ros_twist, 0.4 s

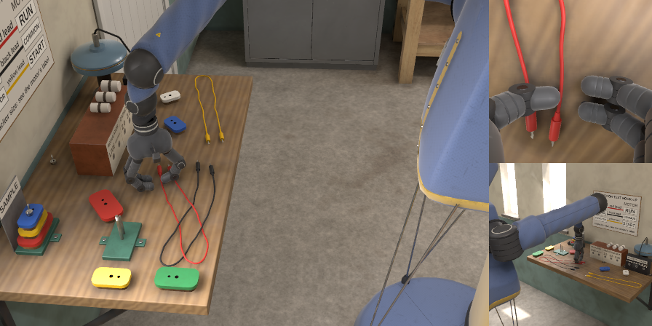R 816 122 2, -2 0 -100, 84 54 -1, 19, tips 0 -22 158, 15 20 159, -15 19 159. Base. Camera 233 1197 1057, 23 -73 -64, -96 -27 -4

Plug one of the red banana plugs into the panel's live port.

twist: {linear: {x: 0.018, y: -0.004, z: -0.002}, angular: {x: 0.00, y: 0.00, z: 0.00}}
gripper: {position: 0.022}
thumb: {thumb_x: 0.000, thumb_y: 0.000, thumb_z: 0.000}
index: {index_x: 0.000, index_y: 0.002, index_z: 0.002}
middle: {middle_x: 0.000, middle_y: 0.003, middle_z: 0.003}
cmd_vel: {linear: {x: 0.000, y: 0.000}, angular: {z: 0.000}}
